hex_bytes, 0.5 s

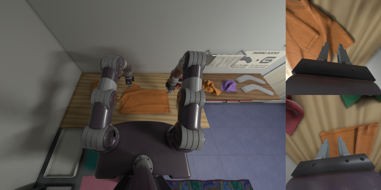R 249 753 478, 1 100 0, 0 0 -100, 30. L -116 752 537, 1 100 -1, -1 1 100, 30. Base. Head 0 60. Camera 1649, 1 87 50, 100 -1 0

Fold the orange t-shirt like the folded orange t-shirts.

80465294A7FE7F8800AE8798A3B976800800800AD4800800800800800
